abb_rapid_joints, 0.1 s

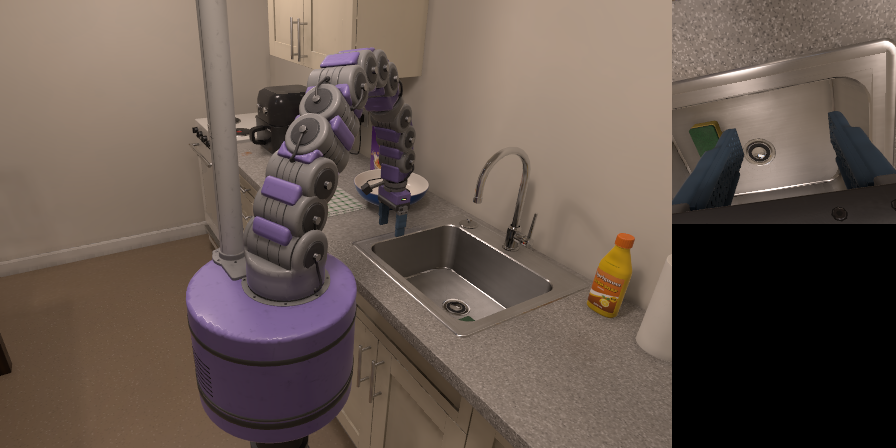R joints -20 15 -7 24 16 13 23, 497 222 1037, 1 0 -100, 7 100 1, 75. Torso joints 232. Base. Camera -323 -738 1674, 48 75 -45, 84 -53 2
MoveAbsJ [-20.3,15.0,-7.3,23.8,15.7,13.2,22.7], vmax, fine, tool0;
g_MoveTo 74.6;
Set_torso [232.1];
Set_base [0.0,0.0,0.0];

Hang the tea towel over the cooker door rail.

MoveAbsJ [-20.4,15.0,-7.3,23.8,15.8,13.2,22.8], vmax, fine, tool0;
Set_base [-0.5,44.8,-0.4];
